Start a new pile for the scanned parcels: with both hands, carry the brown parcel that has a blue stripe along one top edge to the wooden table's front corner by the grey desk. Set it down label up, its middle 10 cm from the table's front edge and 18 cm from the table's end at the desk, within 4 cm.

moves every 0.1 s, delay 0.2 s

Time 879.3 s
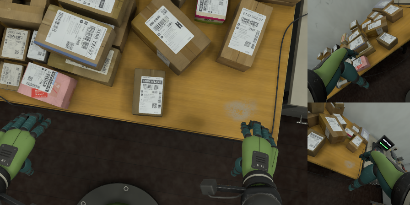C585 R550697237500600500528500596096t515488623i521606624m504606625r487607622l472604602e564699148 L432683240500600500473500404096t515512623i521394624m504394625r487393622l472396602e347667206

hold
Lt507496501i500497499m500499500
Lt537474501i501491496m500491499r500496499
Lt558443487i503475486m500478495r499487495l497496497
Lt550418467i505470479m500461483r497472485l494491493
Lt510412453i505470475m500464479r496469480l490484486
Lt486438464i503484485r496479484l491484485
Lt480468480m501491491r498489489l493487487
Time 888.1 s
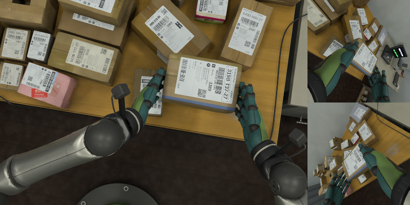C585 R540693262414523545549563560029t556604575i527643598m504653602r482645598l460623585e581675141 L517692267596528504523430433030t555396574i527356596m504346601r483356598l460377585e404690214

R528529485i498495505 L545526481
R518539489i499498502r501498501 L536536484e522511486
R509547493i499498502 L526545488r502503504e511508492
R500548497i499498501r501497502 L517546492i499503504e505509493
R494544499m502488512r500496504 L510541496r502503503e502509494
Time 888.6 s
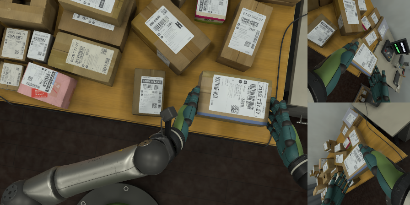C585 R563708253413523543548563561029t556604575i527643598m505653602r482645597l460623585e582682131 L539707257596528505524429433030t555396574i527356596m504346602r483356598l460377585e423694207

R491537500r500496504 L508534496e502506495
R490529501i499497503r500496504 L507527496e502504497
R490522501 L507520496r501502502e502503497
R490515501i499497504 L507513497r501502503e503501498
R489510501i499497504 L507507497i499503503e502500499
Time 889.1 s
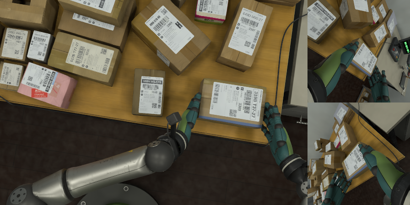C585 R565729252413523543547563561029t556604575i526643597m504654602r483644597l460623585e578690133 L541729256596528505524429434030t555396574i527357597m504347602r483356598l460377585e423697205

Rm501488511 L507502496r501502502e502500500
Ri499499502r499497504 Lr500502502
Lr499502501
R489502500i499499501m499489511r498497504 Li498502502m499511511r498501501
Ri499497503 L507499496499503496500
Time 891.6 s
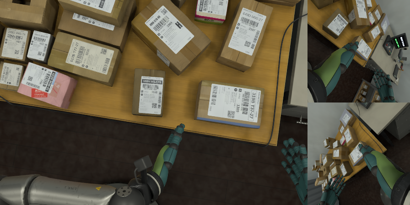C585 R571700225411521541544564563030t556604575i527643597m504653602r482644597l460623585e590671105 L525699233597525503520429433029t555396574i527357597m504347602r482355598l460377585e404694211

L500500500r500499498
Lr500498498
hold
Lr500498497
Lr500498498
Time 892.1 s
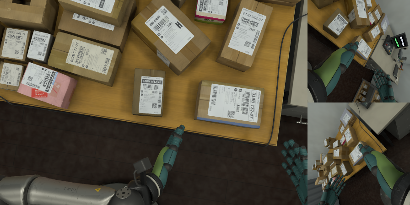C585 R571700225411521541544564564030t556604575i527643597m504653602r482645598l460623585e590671105 L525699232597524503520429433029t555396574i527357597m504347602r483355598l460377585e404694211

hold
Lr500499498
Lr500498498
hold
Lr500499498
Lr499498498
hold
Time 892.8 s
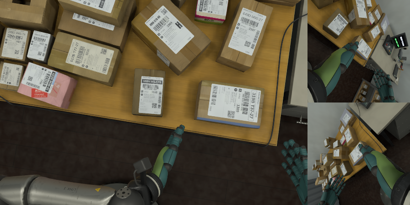C585 R571700225411521541544564564030t556604575i527643597m504653602r482645598l460623585e590671105 L525699233597524503520429433029t555396574i527357597m504347602r483355598l460377585e404694211

hold
hold
hold
hold
hold
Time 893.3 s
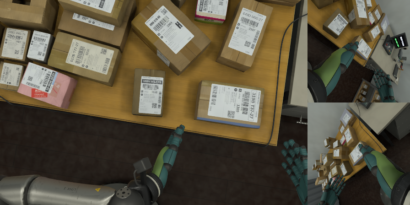C585 R571700225411521541544564564030t556604575i527643597m504653602r482645598l460623585e590671105 L525699233597524503520429433029t555396574i527357597m504347602r482355598l460377585e404694211

done
